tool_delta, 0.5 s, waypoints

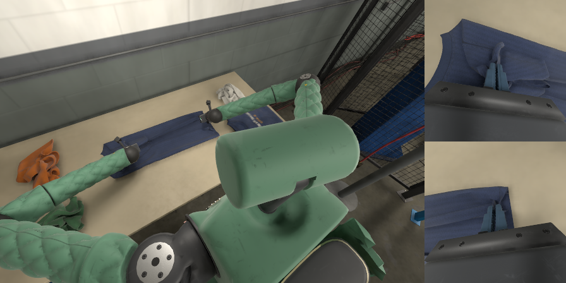R 20 1001 892, -38 72 58, 83 -1 55, 5. L -405 993 599, -38 72 58, 83 0 56, 3. Base. Camera 1828, 7 82 57, 100 -9 0

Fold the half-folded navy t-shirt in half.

R501500500500500500501 L503499500500500500498 B500500500
